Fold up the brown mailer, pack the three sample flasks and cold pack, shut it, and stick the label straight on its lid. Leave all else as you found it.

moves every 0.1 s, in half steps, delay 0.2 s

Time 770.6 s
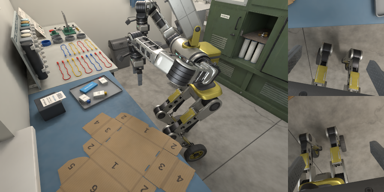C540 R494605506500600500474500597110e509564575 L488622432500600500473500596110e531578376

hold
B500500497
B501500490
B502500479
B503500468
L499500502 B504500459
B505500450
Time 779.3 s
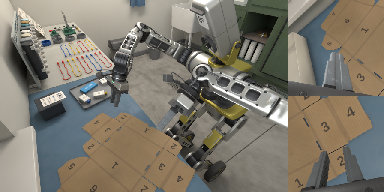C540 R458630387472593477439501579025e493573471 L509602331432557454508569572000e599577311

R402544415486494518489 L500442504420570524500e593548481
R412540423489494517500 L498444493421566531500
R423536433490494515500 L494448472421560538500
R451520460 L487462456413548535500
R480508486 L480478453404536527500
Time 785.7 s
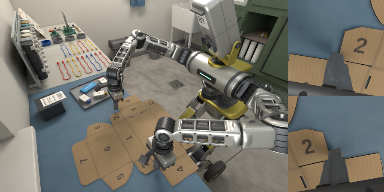C540 R457652406494600492456505590000e488585476 L510651326490599494449500586000e584583314

R470488484481560456500 L546498630506500491500e476474527
R470492484481560456500 L544500633506498491500e468474533
R471496482481560454500 L544500633506498491500e461476540
R469498481481560454500 L544506629506500491500e456478547
R467500481483560457500 L537522613
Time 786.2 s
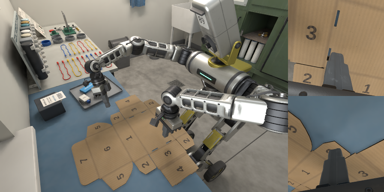C540 R449645402526592469518527595000e486592470 L521646360496600497449500586000e580573321

R465500480483560457500 L530538593503500497500
R464504477481560456500 L517546554
R462506477481562456500 L505544519
R462516470483562455500 L499540502
R464524466484556459500 L498536499
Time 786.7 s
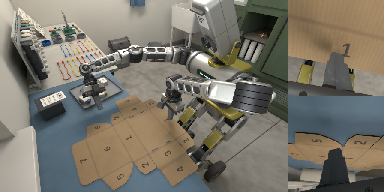C540 R440645396534570437575520563000e484604467 L530653386500600499448501586000e568571332

R477520476489534474500 L499536497
L501534498e490510505
L502520501
L500506500
hold
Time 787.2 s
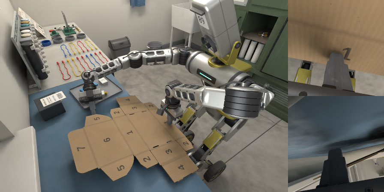C540 R433649390524553419596500528000e484611468 L530663387500600500448500586000e565575333

hold
hold
L498500499
hold
L498500499
L498500499
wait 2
R517498474486498497500
R534494447471496491500
R540496436466494489500
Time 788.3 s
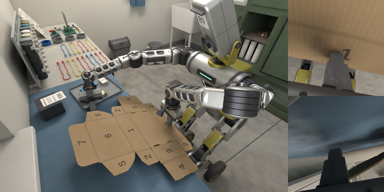C540 R433649390524553419596500528000e484611468 L530663387500600500448500586000e564576333

R537494437466494489500
R533494442468494489500
R528496451471494491500 L500498500
R517498472483496493500 L500492500
R506498491494498498500 L498480499500500500532
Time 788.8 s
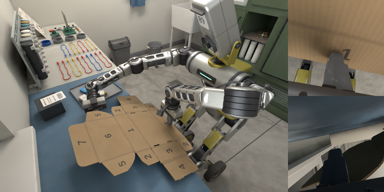C540 R443647374532525409594500533000e485621463 L530663387500600500448500586000e564576333

R500498500 L492458499496500505500
L483442495492502514540
L460450487481502533531
L437466475469500552536e511440547
L423476472463500563500e502440567
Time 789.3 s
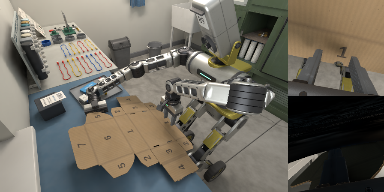C540 R445647371534517408594500535000e486623460 L528655386495600497449500586055e567571333

L421480471461500566509e490456575
L425502466462500565500e468486577
L435524468466500560500e446518571
L462542483478500539500
R501496503 L484550496492502516500
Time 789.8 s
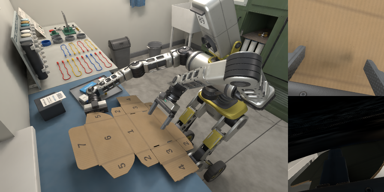C540 R445647371534517408594500535000e486623459 L508649378445576466449501586100e566560350

R515476510496494499500 L496536499
R528454517494488498500e488476536 L503528499501500496500
R540440524496484499500
R547436527498484499500
R554442532499486497500
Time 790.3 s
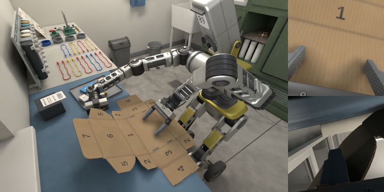C540 R448642373538515409592500539000e485621464 L502655376430559459449500586100e557566357

R560450534499486497500
R567464537500484500500
R571474538502484501500
R575488540506486502500e509478559
R575498540512490507500
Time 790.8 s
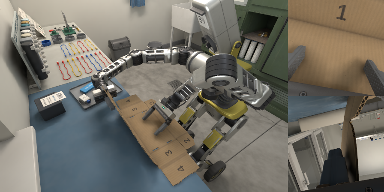C540 R464628382550514415586500551000e484614482 L502655376430559459449500586100e557566357

R573512539517492511500
R570522540520494514500
R563530536520494514500
R553530529517496511500
R532520517
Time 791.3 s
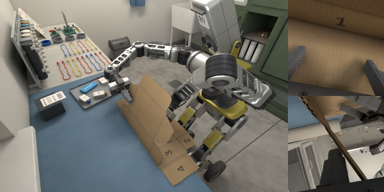C540 R483629393555528422582500558000e488608499 L502655376430559459449500586100e557566357

R504504501
R465484480490500492500
R429468462480502486500e481510450
R403472447475506482500
R387488437475510482500 L505524498
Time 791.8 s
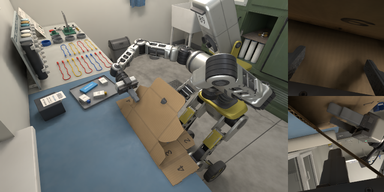C540 R488631395555534424581500559000e490607502 L503655376430559459449500586100e557566357

R383516433483516489500
R387538443493522497500
R397546488498520499500
R407546541500514500500
R423530586500508500500
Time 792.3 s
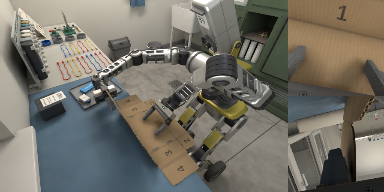C540 R460631380549514414587500549000e484615478 L502655376430559459449500586100e557566357

R447512604
R470504570
R489502523
R499502497
hold
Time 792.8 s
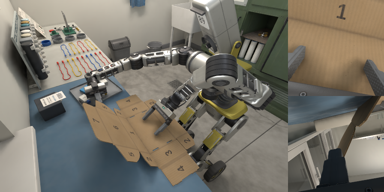C540 R442637398543514411590500543000e484619475 L502655376430559459449500586100e557566357

hold
hold
hold
R499502497
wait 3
R508518507522504509500e501470546
R521534517544506519500
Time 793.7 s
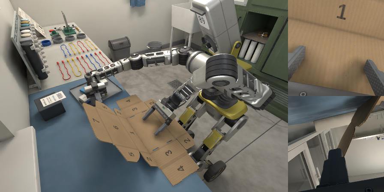C540 R442637398543514411590500544000e484619475 L502655376430559459449500586100e557566357

R531548521551508522500
R534564511550506522500
R536566495539504515500
R540552470520502508500
R543528467507502503500
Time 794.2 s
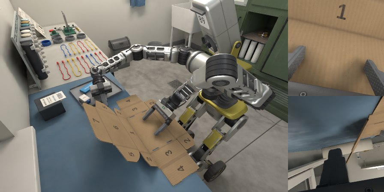C540 R449647401534549420592500539000e486609490 L502655376430559459449500586100e557566357

R549500496506502502500
R553478519507504503500e517464550
R557468520511504504500
R560470506514504503500
R559474487514506503500
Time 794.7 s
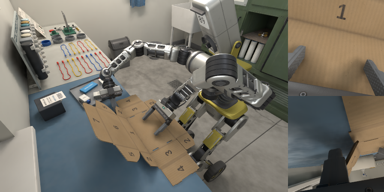C540 R461651399529560426593500536000e488604497 L502655376430559459449500586100e557566357

R557482471516508504500
R551494458519510505500
R541508450522512504500
R528522444526516506500
R516532444528518506500e495444408
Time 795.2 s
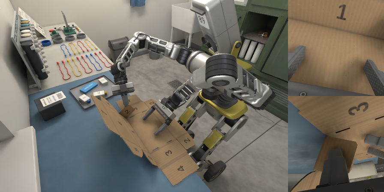C540 R477645395520572434596501530000e490593498 L502655376430559459449500586100e557566357

R504538446526518504500e500452401
R497532458521514502500e502470417
R495518479
R497496507496498500500
R499470540480488496500
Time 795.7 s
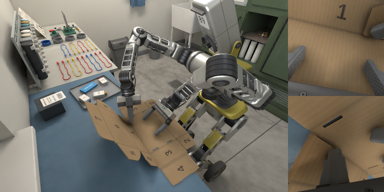C540 R481653381508586450599500516000e489581475 L502655376430559459449500586100e557566357

R492450564471480493500 L508518501503500493473
R479448569469478492500 L511502504
R472442560472482494500 L517488505503500493460
R476428544483488495500 L525476508505498493473
R489434522493478502511 L546474514508498486471
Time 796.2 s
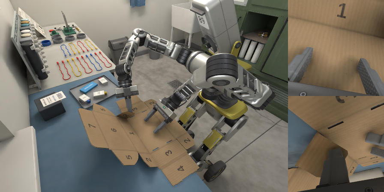C540 R479644392517576437596500527000e490589494 L504655377431560460450500586073e558565357

R500466489503452514500e484490453 L569484521513500477500
R509498467508432523511e473486410 L587492525515500472477
R512508459509424525500e475488394 L597496527518500471500
R510508463509424525511 L581496523514500475500
R508508462509424525500 L541500512508500486500
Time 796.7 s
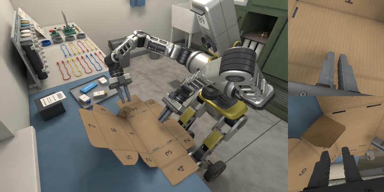C540 R476633394534575443581507558022e489590491 L518650381442574466449500586000e566558352

R506510464509424525510 L509502504
R503508465509424525500
R503506465509424527511
R501506464509426527500
R499506465509426527511
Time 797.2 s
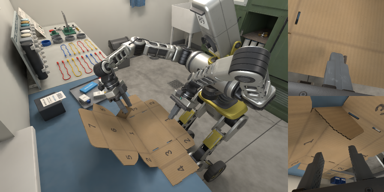C540 R478634385544588480519512597043e487589460 L529649384451582471449500586000e570556348

R497506464509424527500
R497504469509438521500
R498502482505468510500
hold
hold
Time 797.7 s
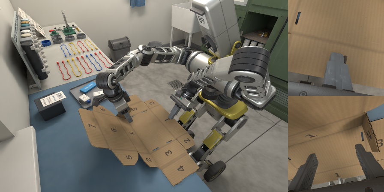C540 R479636375524596512453501588065e498589432 L529649384451582471449500586000e570556348

hold
hold
hold
R501500503
hold
hold
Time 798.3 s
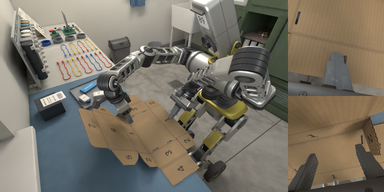C540 R478636375523597513449500586065e499589431 L529649384451582471449500586000e570556348

hold
B496500500
B485500500
B471500500
B462500501
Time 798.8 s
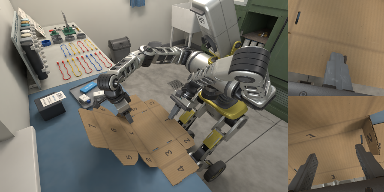C540 R479636375523596513449500586065e499589432 L529649384451582471449500586000e571556349

B465500501
B478500500
hold
hold
hold
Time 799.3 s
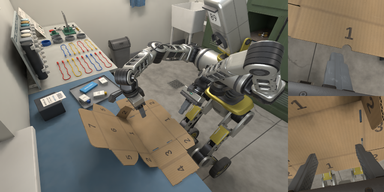C540 R493635383522597513449500586065e513589440 L543649393450582471449500586000e584556357

hold
hold
hold
R498538499 L493522497
R498576499500498500500 L485546494500498500500
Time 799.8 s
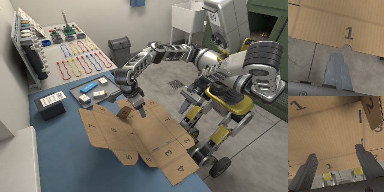C540 R492636383523597513449500586065e512589440 L543649392451582471449500586000e584556356

R496592499 L482558491
R498582499 L484554492
R500568500 L477548487
R500552500 L471534482
R500528500 L474490483
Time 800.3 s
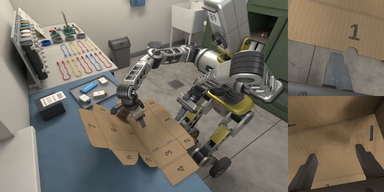C540 R492655383523596513448500586065e510597441 L539661390451582470448500586000e576563358

R500528500 L479448488e539464487
L471426486
L462426481499502502500
L450430478498508506500
L443438476493514512500
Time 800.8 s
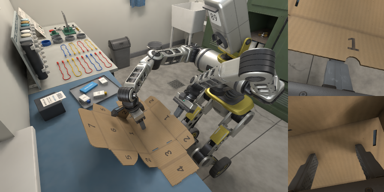C540 R492657383522597513449500586065e509599441 L533653387451582470449500586000e580561355

L433460469487510523500
L426486458482504534500
L434514461482500536500
L452534470483500532500
L472528485490500520500e464526516
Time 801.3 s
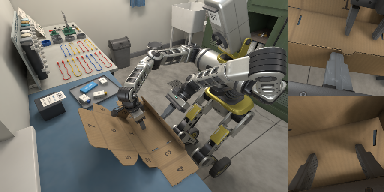C540 R492657383522597513449500586065e509599441 L517643378434567466455500589000e585558352

L494512498500500504500e493504508
L525486514510500480500e531472497
L555472530520500460500
L584490533523500457500
L599524517522500459500
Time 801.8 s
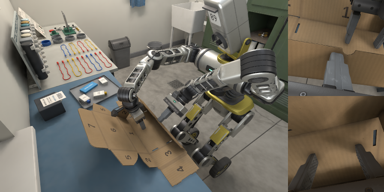C540 R492657383522597513449500586065e509599441 L516644378433565465454501589000e581561354

L591542471522498466500
L573544430522496470500
L562544408524494471500e583564380
L552540411524494471500e587594377
L532528441516496481500e558570424
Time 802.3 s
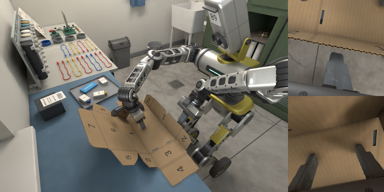C540 R492657383522597513449500586065e509599441 L538651371458588480452497588000e596560339

L509512478e520526476
hold
hold
L497500501
hold
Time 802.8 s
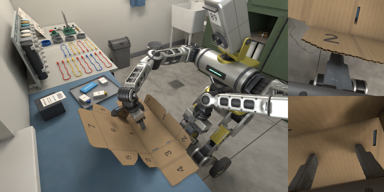C540 R492657383522597513449500586065e509599441 L545656361468594488450494586000e609573322

L500498483e518514488
L506494451500502500500e548534470
L492488439504502501500e552534471
L464478449508502501500
L442472473513504501500
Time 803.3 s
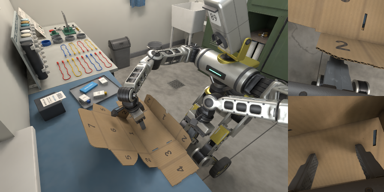C540 R492657383522597513449500586065e509599441 L545654355468594488450494586000e613576319

L430470492514504501500
L428474513514502501500
L432482531515502495500
L443496546514502486500
L458510559512502475500
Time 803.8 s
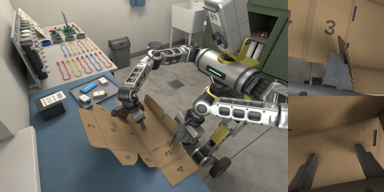C540 R492657383522597513449500586065e509599441 L530647352467594501452483586000e612579318

L475522563509502471500e419498541
L492530564504502478500
L501526548500500489500
L502514522
L499498487501500503500
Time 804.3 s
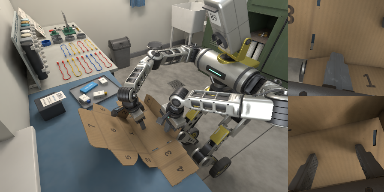C540 R492657383522597513449500586065e509599441 L523651368487599509451486586000e591579327

L495480453501500509500
L500470434499498519500
L512470430494498526500
L511464427495500524500
L495448421500500511500e552498482
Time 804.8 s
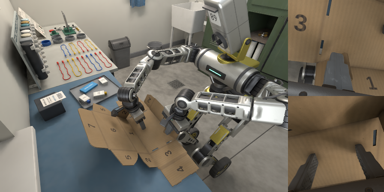C540 R492657383522597513449500586065e509599441 L524647359477597507451482585000e597579324

L465452413506500500500e511504494
L434476410510502497500e469518503
L421498411511502498500e445530509
L421504417511502498500e433534517
L423504427509502499500e425542522
